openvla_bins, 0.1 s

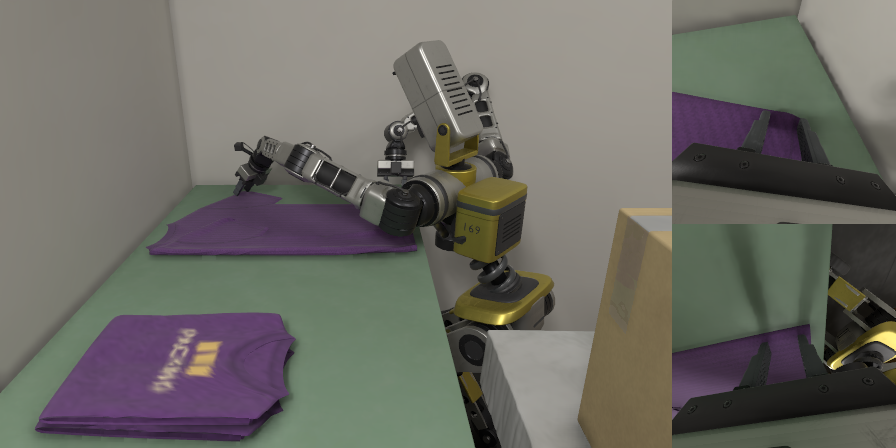R 182 -74 1615, -1 100 0, 100 1 -6, 39. L -311 -114 1746, -51 58 64, 58 -32 75, 39. Base. Camera 1371, -2 -92 -38

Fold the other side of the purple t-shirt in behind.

127 128 128 129 128 127 78 128 128 127 126 128 128 76 128 128 128
